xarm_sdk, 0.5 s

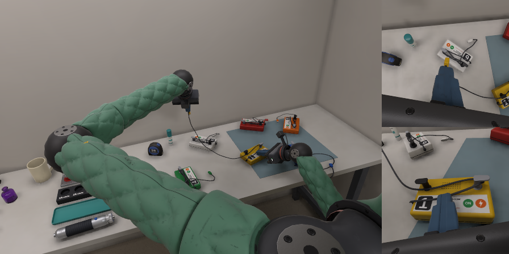R 814 -104 44, 78 44 -44, 49 -87 1, 0. L 959 186 272, 48 -17 -86, -34 -94 -1, 0. Camera -66 406 845, 82 -18 -54, -26 -96 -8
right.set_servo_cartesian([813.5, -104.0, 44.1, 179.0, -63.9, 30.3])
right.set_gripper_position(0)
left.set_servo_cartesian([959.4, 186.2, 271.9, -179.3, -30.8, -20.3])
left.set_gripper_position(0)

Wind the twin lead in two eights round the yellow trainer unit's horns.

right.set_servo_cartesian([813.6, -103.9, 35.7, 179.4, -62.7, 30.0])
right.set_gripper_position(3)
left.set_servo_cartesian([1060.2, 133.0, 309.4, -179.1, -31.1, -20.3])
